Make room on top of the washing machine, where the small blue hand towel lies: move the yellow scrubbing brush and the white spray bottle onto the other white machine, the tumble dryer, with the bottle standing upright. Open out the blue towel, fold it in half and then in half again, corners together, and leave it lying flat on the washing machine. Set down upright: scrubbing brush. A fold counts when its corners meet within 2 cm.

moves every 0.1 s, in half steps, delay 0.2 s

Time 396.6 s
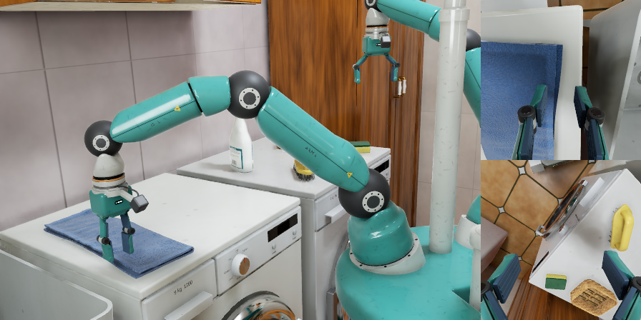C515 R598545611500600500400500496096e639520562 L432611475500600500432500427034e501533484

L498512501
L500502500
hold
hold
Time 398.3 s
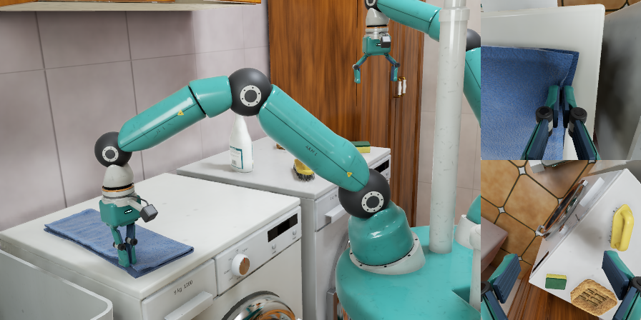C515 R598545611500600500400500496096e639520562 L435614479500600500432500427003e503531485

L503498501
L504484503
L505472504
L506468506
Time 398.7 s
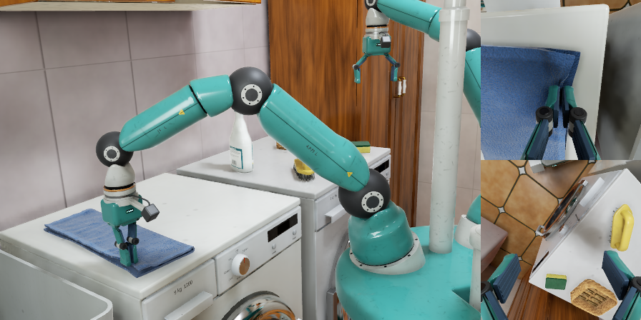C515 R598545611500600500400500496096e639520562 L436613479501600500432501427003e503530485

L505472504
L503482501
L500492500
hold
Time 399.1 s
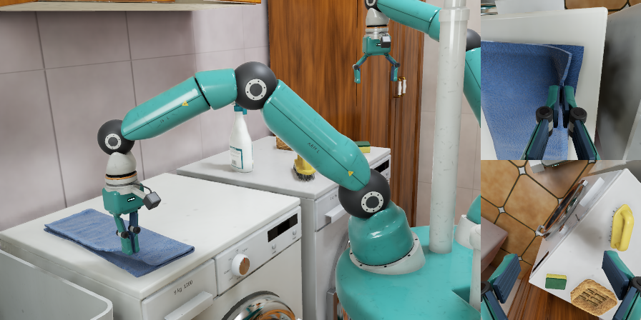C515 R598545611500600500400500496096e639520562 L437608480500600500432501427003e505528485

hold
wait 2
L500500500
hold
hold
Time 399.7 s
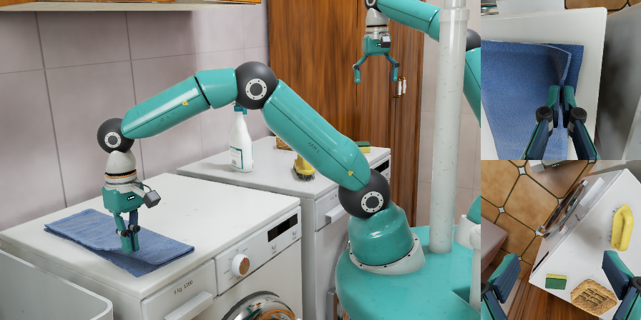C515 R598545611500600500400500496096e639520562 L437608480501600500432501427003e505528486

L500498500
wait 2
L507478508
L516456516498500501500
R502498499 L526436527497500504500
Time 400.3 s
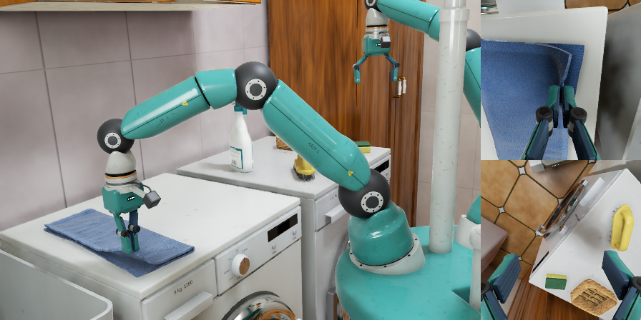C515 R598545611500600500400500496096e639520562 L437607481501600500432501427003e506528486

L536428535497500504500
L545432544495500503500
L553442553495500503500
L559454561496500505500
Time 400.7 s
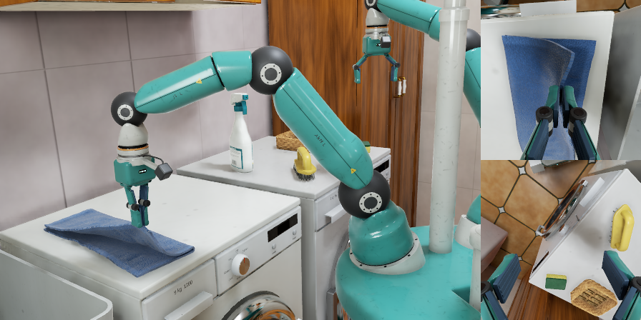C515 R598545611500600500400500496096e639520562 L445592489498600497432496427003e516519488

L563466563496500505500
L566482564496500505500
L565496567496500505500
L565510567495500503500
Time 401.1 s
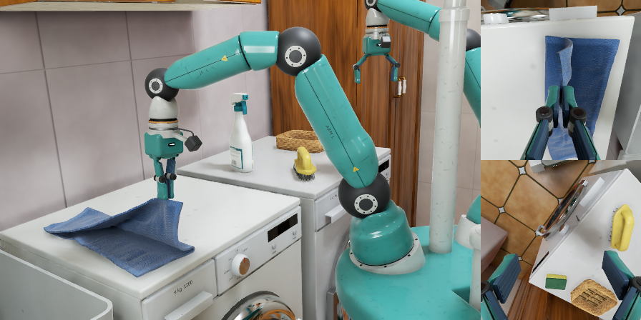C515 R598545611500600500400500496096e639520562 L458585503493600493432491427003e530512488

L564522565495500503500
L559536561494500506500
L555548557494500506500
L549556551494500506500
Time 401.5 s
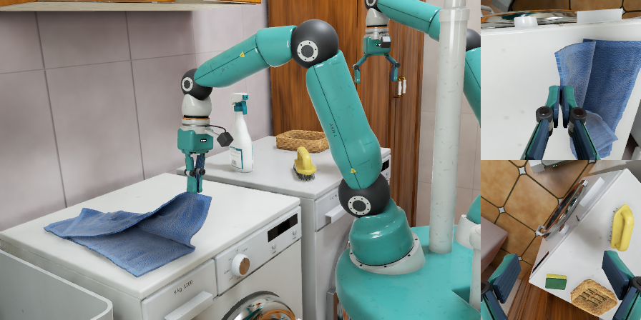C515 R598545611500600500400500496096e639520562 L472590517489599488433484428003e536510486

L543562545494498506500
L537558541494496506500
L530550538496496505500
L527542535497494504500
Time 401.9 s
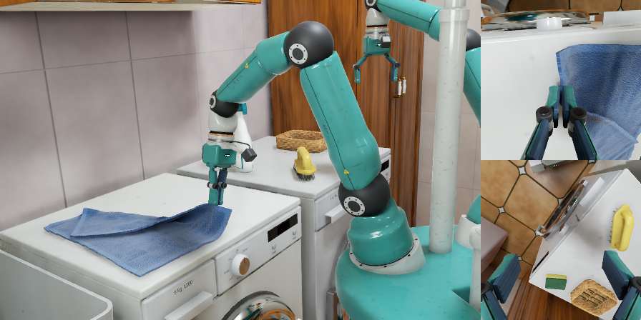C515 R598545611500600500400500496096e639520562 L482604527485597482435477428003e532512490

L527538535499492503500
L523530533500492500500
L517520527500492500500
L509510516
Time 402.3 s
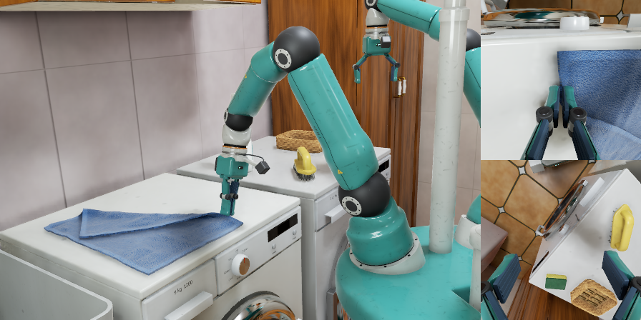C515 R598545611500600500400500496096e639520562 L487612535484597480439474425003e526514497

hold
hold
hold
L502496499500500500517
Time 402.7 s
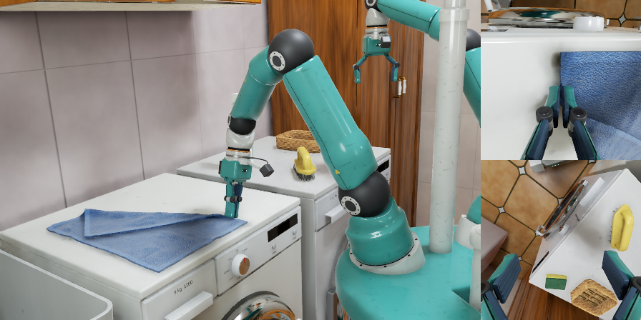C515 R598545611500600500400500496096e639520562 L488614537484597480441474424003e525514498

L503494501500500500523
L505494504
L504492507
L501476506
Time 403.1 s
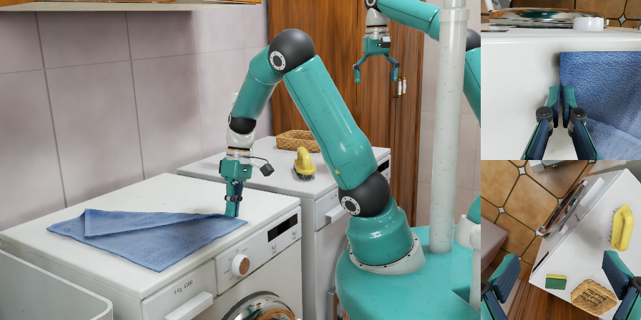C515 R598545611500600500400500496096e639520562 L489613538484597480441474424009e525514498

L490456503500498500514
L465448494504490503500
L438454487506484503500
L415472479510476506500
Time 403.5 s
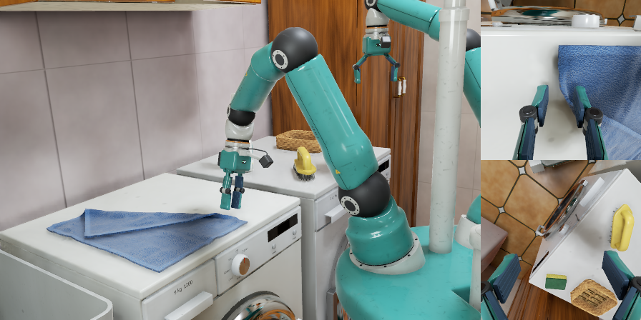C515 R598545611500600500400500496096e639520562 L486606538484597480443474422034e527513496

L404490471511472508500
L400498469509470509500
L398500470509470509500
L398500470512470509500
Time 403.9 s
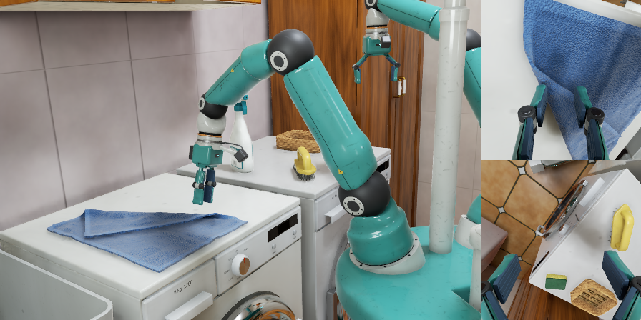C515 R598545611500600500400500496096e639520562 L466603533483597484461479410034e523515497

L398500470512470509500
L399498471510468510500
L399498471510468510500
L398500470510470510500
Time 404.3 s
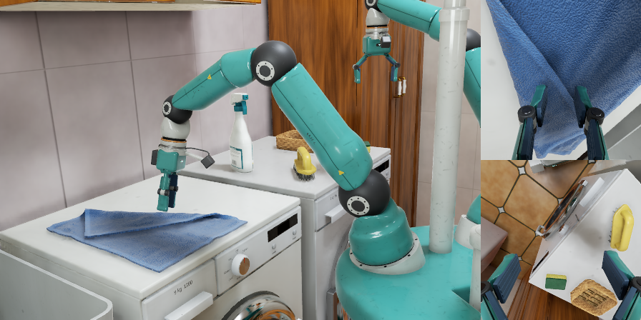C515 R598545611500600500400500496096e639520562 L444603527481597488484485402034e514521500

L398500470512470509500
L398500470512470509500
L399502471510470510500
L405512473509472509500
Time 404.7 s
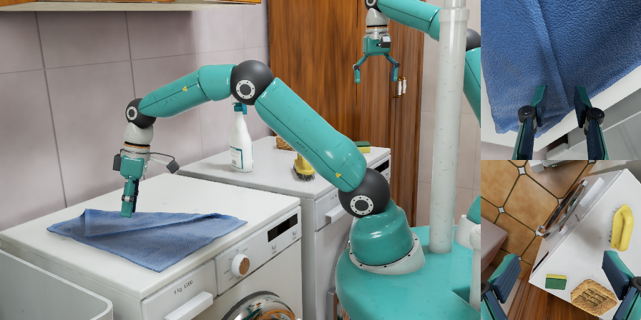C515 R598545611500600500400500496096e639520562 L421603520477597492508493401034e501532501

L418524477508476507500
L447536484506486503500
L476542493
L493536499500500500500
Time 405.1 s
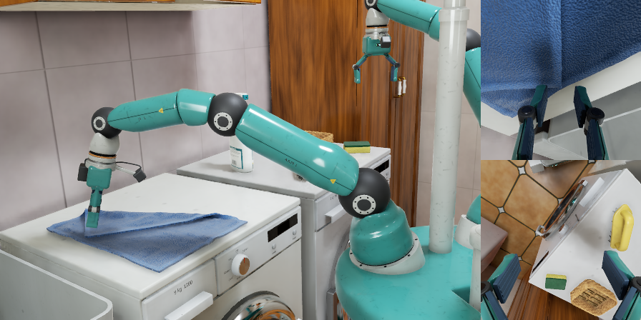C515 R598545611500600500400500496096e639520562 L405608515475597494525500403034e490548503

L500526500
L499514498
hold
hold
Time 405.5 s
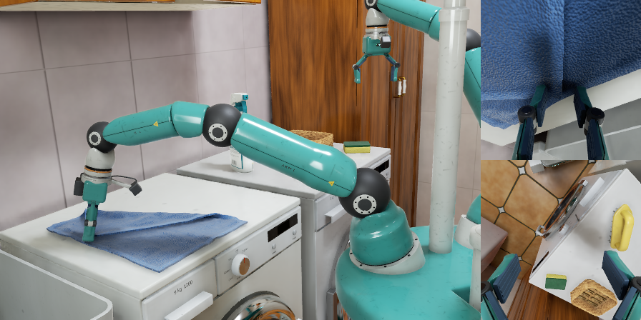C515 R598545611500600500400500496096e639520562 L404614515475597494525500403034e488551503

hold
L499496503500500500490
L498494508500500500490
L499494510500500500483
L499496510500500500478
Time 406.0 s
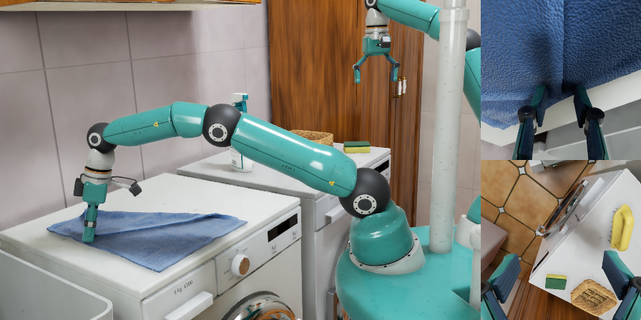C515 R598545611500600500400500496096e639520562 L403614515475597494525500403034e488551504

L498498508
L496500509500500500495
L498500508500500500495
L498498505
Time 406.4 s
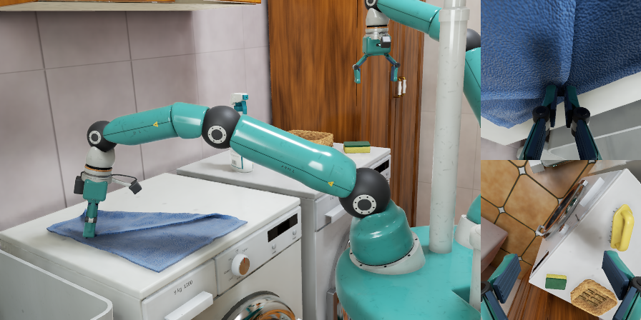C515 R598545611500600500400500496096e639520562 L403613518475597494525500403008e487553505

L499498503
L500496500
L500484504501500502500
L501470506500500504500
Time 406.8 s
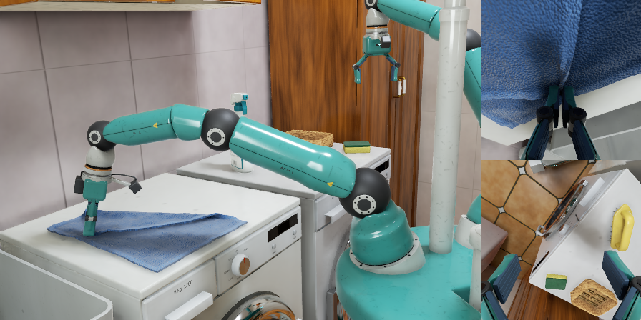C515 R598545611500600500400500496096e639520562 L403614519475597494525500403002e487553505

L501466506498500505500
L501470506500500504500
hold
L500492500
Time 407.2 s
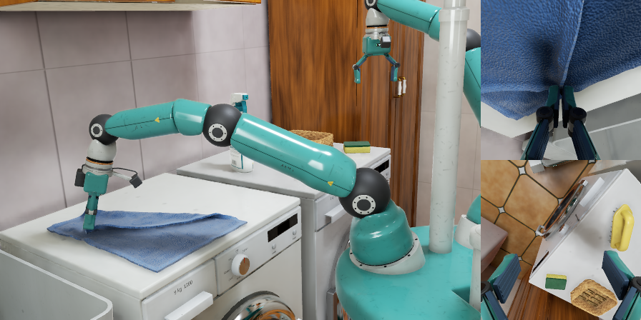C515 R598545611500600500400500496096e639520562 L403608520472596493525500403002e489550506

hold
hold
L503482510499508503500
L505464522496516505500
L509444536495524507500
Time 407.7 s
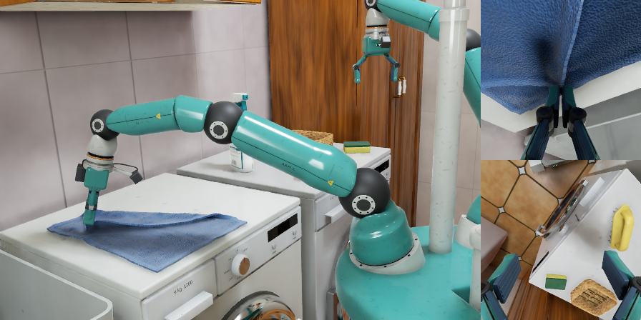C515 R598545611500600500400500496096e639520562 L403607521472596494524501403002e489549506

L512434550493530508500
L515434565494532510500
L519440579494530510500
L522454589494526510500
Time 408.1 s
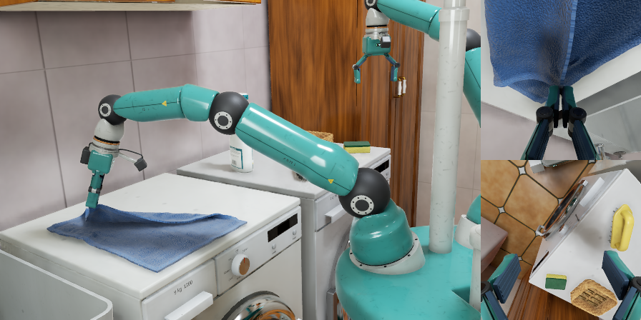C515 R598545611500600500400500496096e639520562 L405595530465594496505497400002e494543509

L522466593494526510500
L522482597493526508500
L522496597493526508500
L522512597493528508500
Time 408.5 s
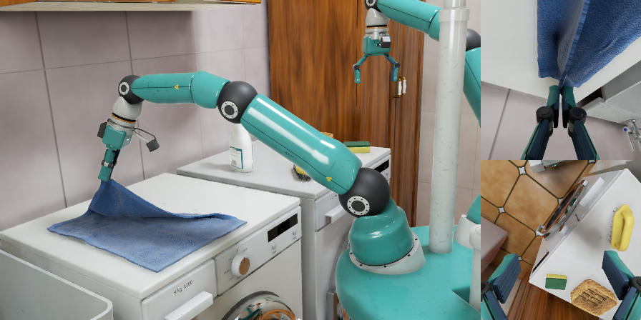C515 R598545611500600500400500496096e639520562 L410586550457590500484492402002e498540518

L523526595492528507500
L520540590491528505500
L518552582490528503500
L517558571489526501500
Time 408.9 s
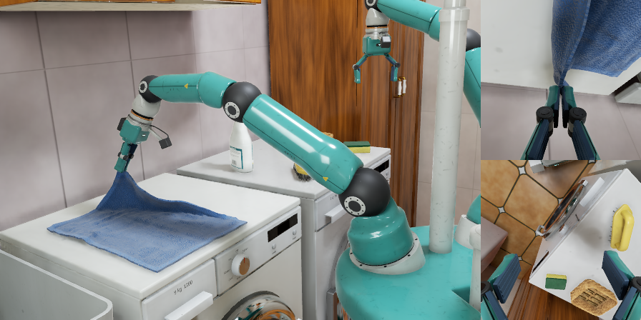C515 R598545611500600500400500496096e639520562 L415590571453588503465485407002e499544527

L520560560489526501500
L524554551491526500500
L528546546493524499500
L532534544493522499500
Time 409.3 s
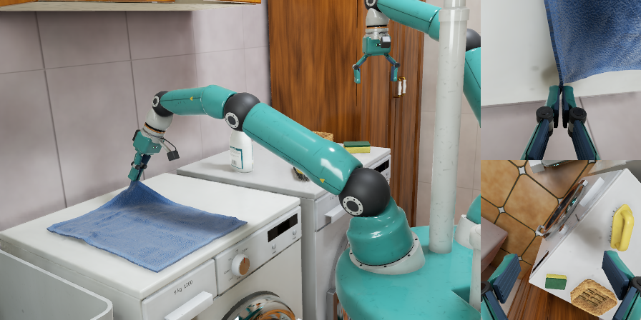C515 R598545611500600500400500496096e639520562 L419603586453588506448477418002e500550535

L535526542496520500500
L537516541500516500500
L538510539502514499500
L536506535500514500500
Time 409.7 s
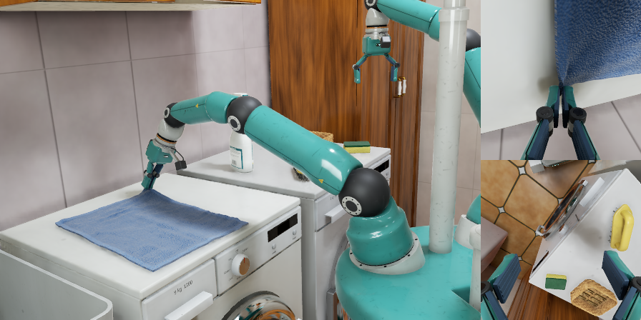C515 R598545611500600500400500496096e639520562 L426611596454588509435474428002e502551538

L528504530500512500500
L516502516
L505500504
hold
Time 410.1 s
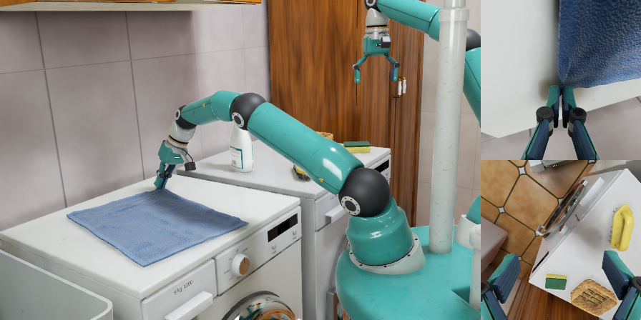C515 R598545611500600500400500496096e639520562 L433613604455588513429474435002e504550540

hold
L502496499500500500517
L503494501500500500523
L505494504
L509492504
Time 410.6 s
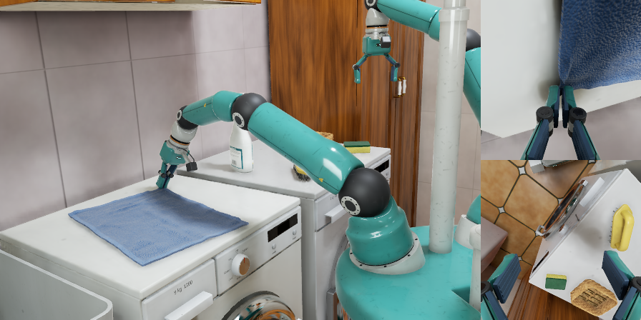C515 R598545611500600500400500496096e639520562 L433613604455589513429474434005e504550541

L517476497
L523456485500500500508
L540448461498500497500
L554452440497500490500
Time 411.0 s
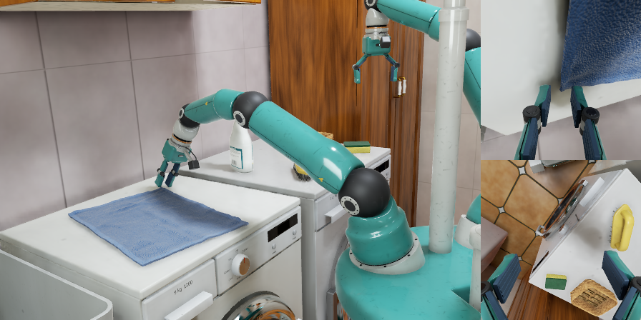C515 R598545611500600500400500496096e639520562 L436610604455589513429474434027e506546539

L563472424495500487500
L569492414493500483500
L568500409492498482500
L568500409492498482500
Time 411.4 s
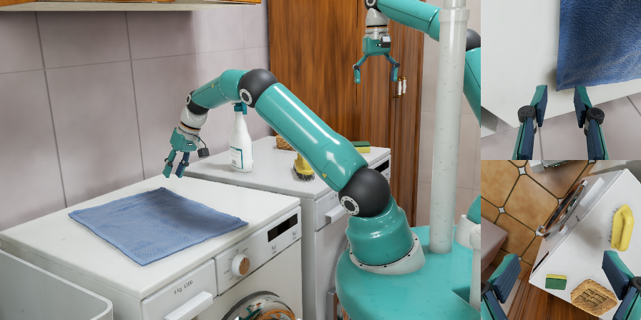C515 R598545611500600500400500496096e639520562 L448602590461592511427477435034e511530525

L568502409493498479500
L568502409493498479500
L568502409492500482500
L568502409492500482500
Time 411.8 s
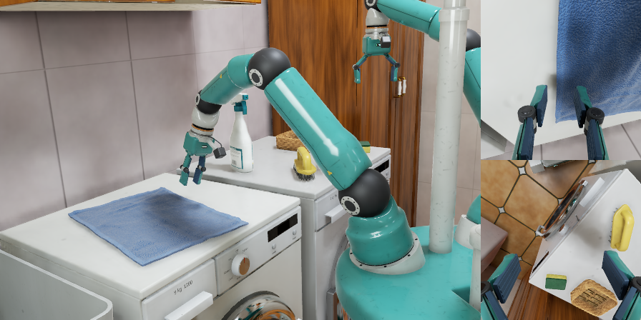C515 R598545611500600500400500496096e639520562 L462603571474596506426484435034e517520510

L568500409491498480500
L568502409491498480500
L564512414492500482500
L558524424494500485500
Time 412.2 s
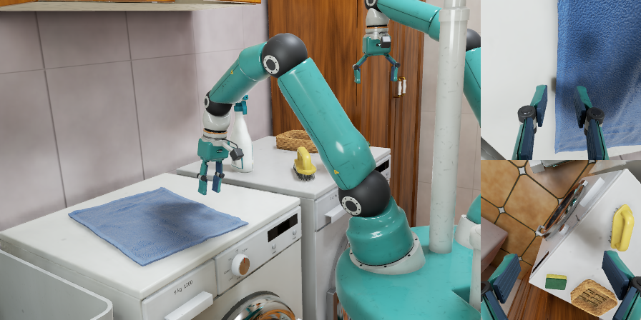C515 R598545611500600500400500496096e639520562 L477603552487599500424490436034e525514497

L538538449
L517546477497498495500
L505542493
L501530497
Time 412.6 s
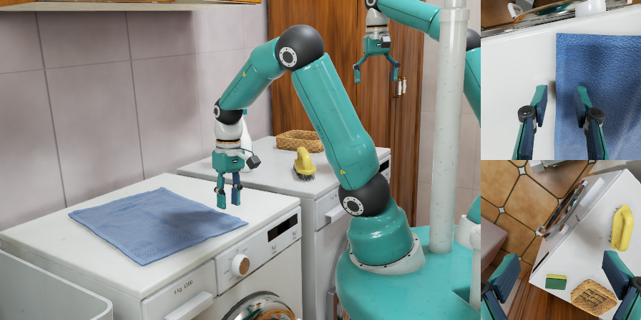C515 R598545611500600500400500496096e639520562 L488610538495600497424495436034e528513493

L501514497
hold
hold
L500500500
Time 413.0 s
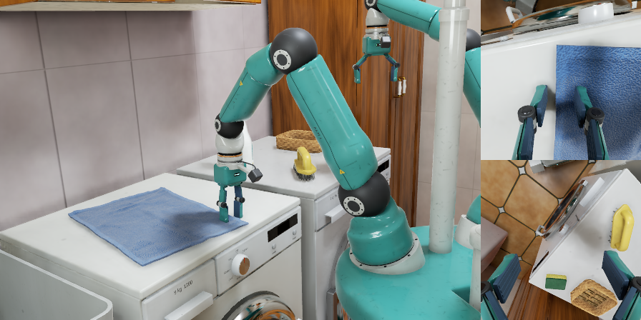C515 R598545611500600500400500496096e639520562 L488616537496600497424495435034e526514495

L500500500500500500492
L500498500
L500498500499500503483
hold
L502500499498500501491
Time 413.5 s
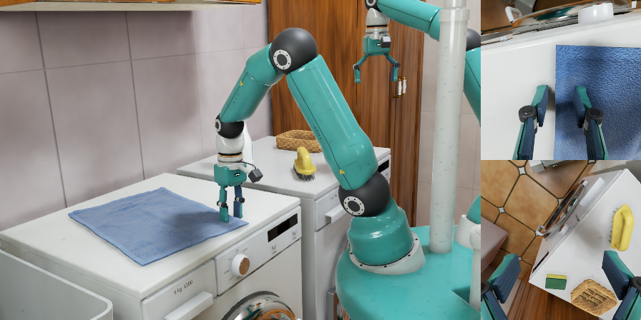C515 R598545611500600500400500496096e639520562 L488615537496600496424494435024e526514495

hold
L500500500498502501494
L500500500499500503495
hold
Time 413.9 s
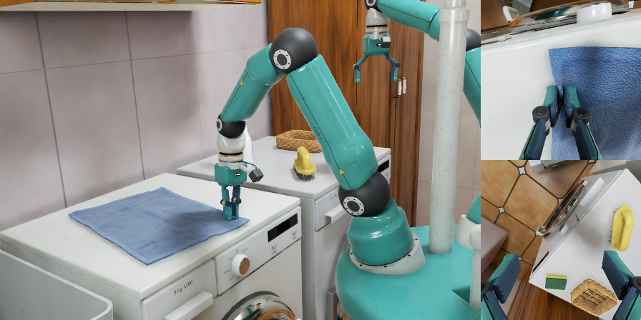C515 R598545611500600500400500496096e639520562 L488615537494600495424493435008e526514495

L502502499498500501500
L504500503
L510490513498496501490
L516478528500490500500
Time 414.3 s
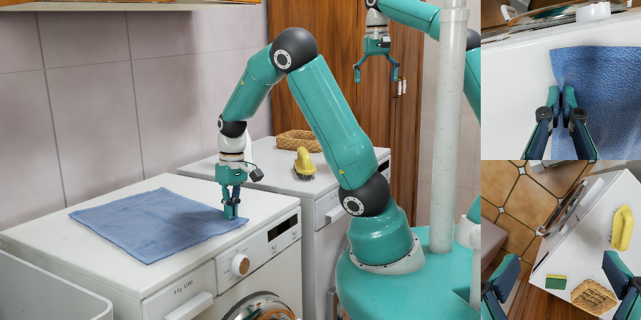C515 R598545611500600500400500496096e639520562 L488615538493600494424491436004e526514495

L521476541500484500500
L526482550500482500500
L527488552502480499500
L526490550502480499500
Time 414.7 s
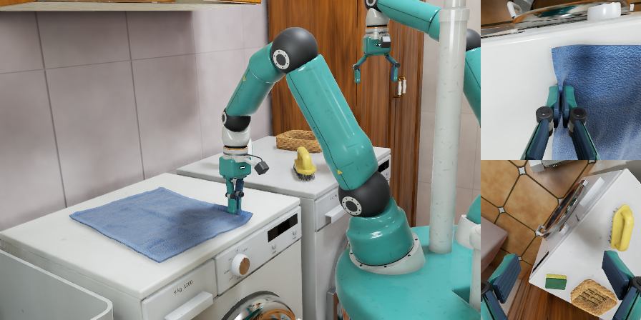C515 R598545611500600500400500496096e639520562 L492612544493599493430490429003e526514498

L523490545502484499500
L520492535500486500500
L511494519
hold
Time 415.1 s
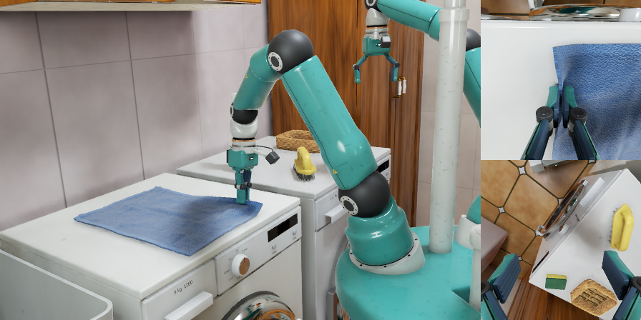C515 R598545611500600500400500496096e639520562 L497610555494600492440490421003e525515503

L500498500502500499500
hold
hold
hold
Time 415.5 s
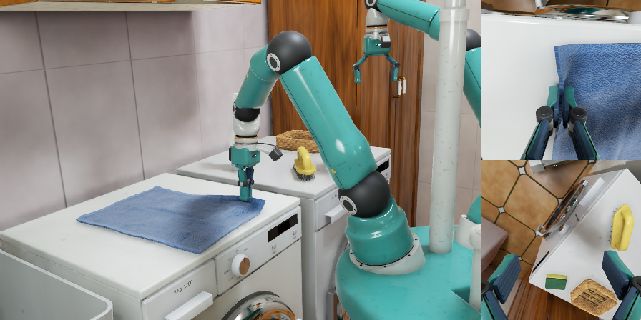C515 R598545611500600500400500496096e639520562 L498610557495600492442491419003e525515504

hold
L493476488502498499500
L485454477503498498500
L477434463505498497500
L469422453506498494500
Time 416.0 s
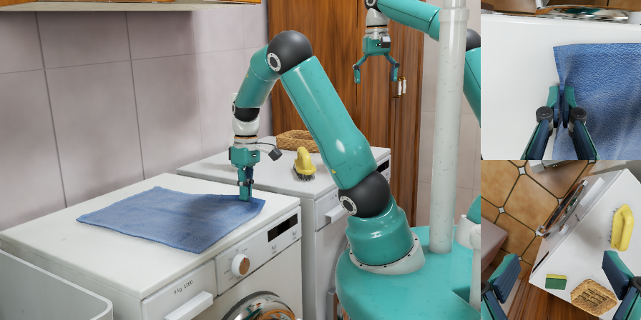C515 R598545611500600500400500496096e639520562 L497607555495600493442492419003e526514500

L461426442506498494500
L456436433506500494500
L451452424506500494500
L446466420509498495500
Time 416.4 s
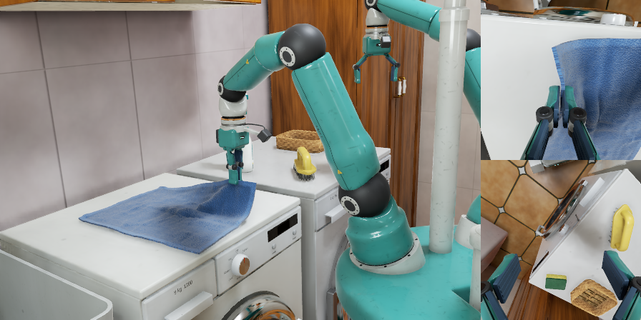C515 R598545611500600500400500496096e639520562 L489592544499600498443498418003e532511489

L445482418509498495500
L444496417508498493500
L445514418508498493500
L446532420509500495500
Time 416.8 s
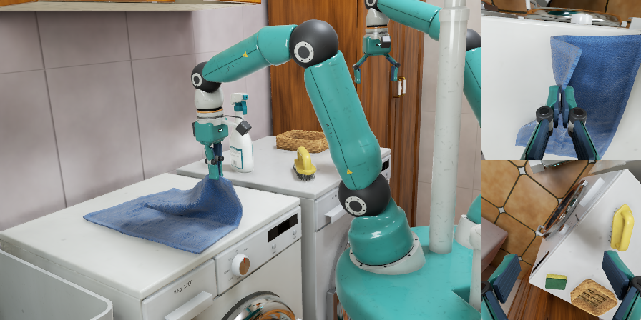C515 R598545611500600500400500496096e639520562 L478586527504600505443506418003e535511487

L450548427510500494500
L455560436510498492500
L465566449508498493500
L474562462509500495500
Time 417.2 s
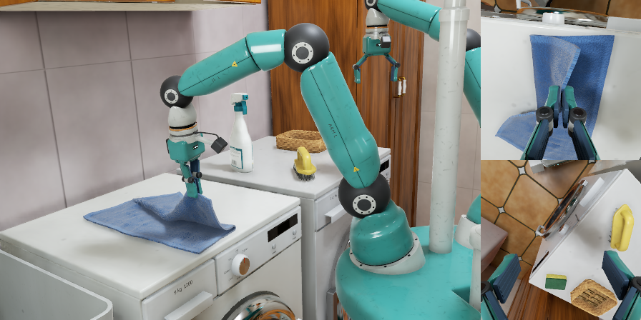C515 R598545611500600500400500496096e639520562 L466594510509599513445516418003e526514489

L486554476507500496500
L491548484505500497500
L494542490505500497500
L495534491
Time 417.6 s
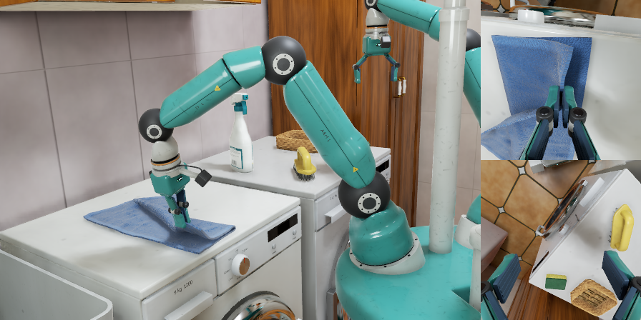C515 R598545611500600500400500496096e639520562 L461607503513597519446523419003e517519488

L497518495502500499500
L499504498
hold
hold
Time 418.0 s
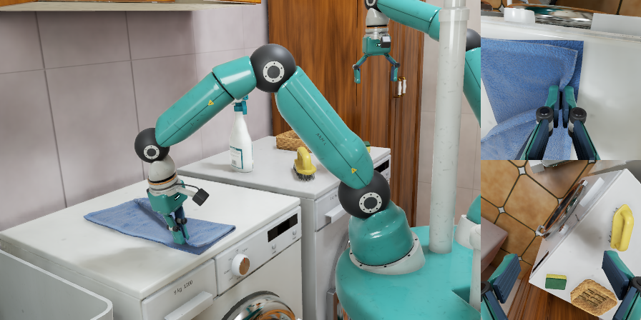C515 R598545611500600500400500496096e639520562 L460613501514597521446526420003e514521488

hold
hold
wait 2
L507498496
L512498493500500500517
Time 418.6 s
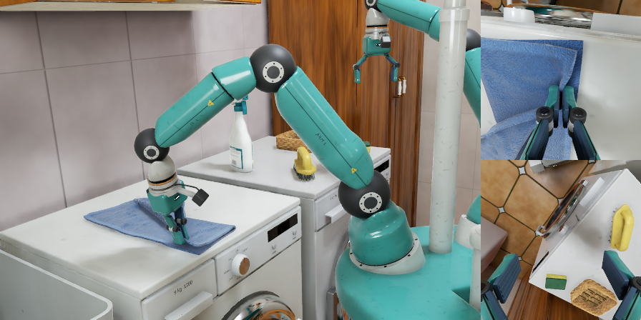C515 R598545611500600500400500496096e639520562 L460613501514597521446526420003e514521488

L509496495
L503496496502500499523
L496496493
L493494492
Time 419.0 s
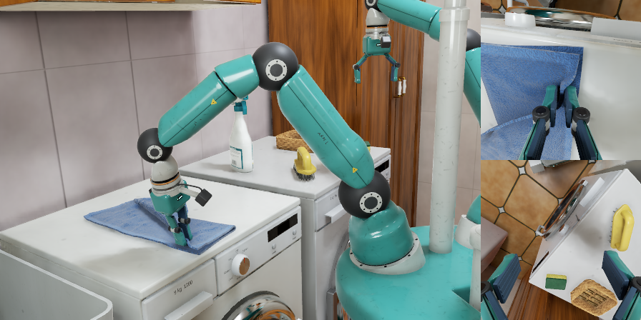C515 R598545611500600500400500496096e639520562 L462613500514597522446526420020e516520487

L494476497
L492456507498500501508
L491448533497508504500
L489454559496516505500
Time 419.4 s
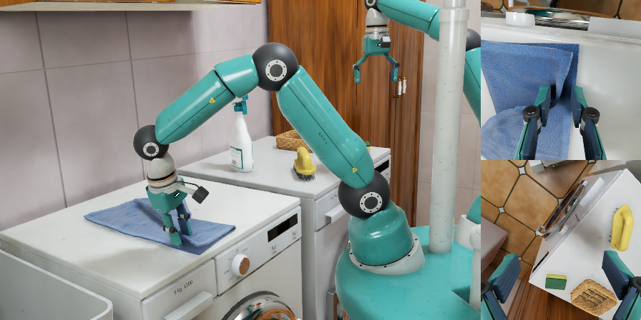C515 R598545611500600500400500496096e639520562 L460608500514597522446526420031e516519487

L489474582495524507500
L489492595496528509500
L489500603496530509500
L489500603494530510500
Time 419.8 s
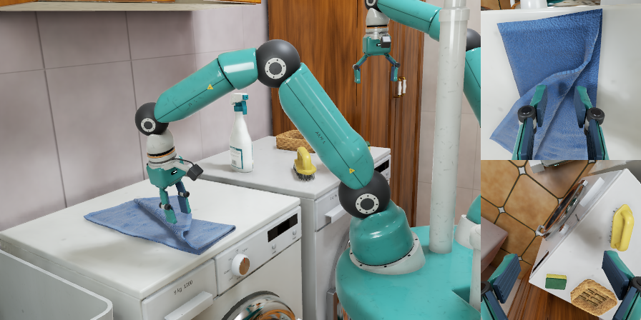C515 R598545611500600500400500496096e639520562 L458602517512598516432520429034e516519492

L489500600494530510500
L489500600496528509500
L489500600496528509500
L489500600494530510500
